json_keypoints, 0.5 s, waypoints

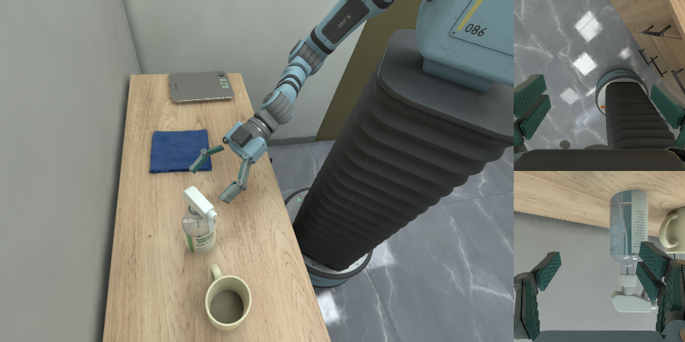R 454 -387 912, 86 -25 -44, 28 96 0, 94. L 552 212 1004, 0 0 -100, 0 -100 0, 120. Camera 716 -206 1374, -59 -18 -79, -44 89 13
{"right": {"points": [350.2, -357.4, 964.8, 437.9, -442.4, 912.4, 469.8, -332.6, 912.4]}, "left": {"points": [552.0, 211.5, 1124.3, 552.0, 141.6, 1004.3, 551.9, 281.6, 1004.4]}}

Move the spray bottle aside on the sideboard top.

{"right": {"points": [392.7, -339.4, 948.2, 491.5, -412.1, 895.2, 507.5, -295.7, 895.6]}, "left": {"points": [552.1, 211.8, 1124.3, 552.2, 141.8, 1004.3, 552.0, 281.8, 1004.4]}}
